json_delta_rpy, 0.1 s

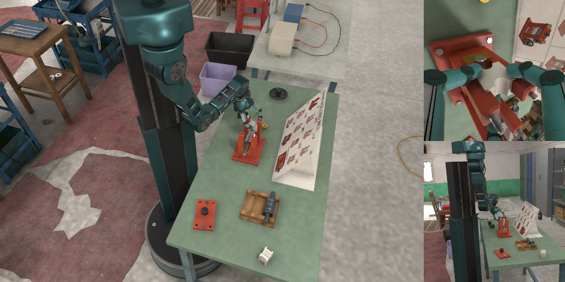R -39 406 129, 43 33 -84, 84 19 51, 41, tips 0 -28 152, 24 14 151, -28 16 153. Base. Camera 903 -168 1233, -62 23 -75, 38 93 -2

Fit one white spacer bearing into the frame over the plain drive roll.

{"arm": {"position": {"x": 0.0, "y": 0.0, "z": -3.9}, "grip": 0.18}}
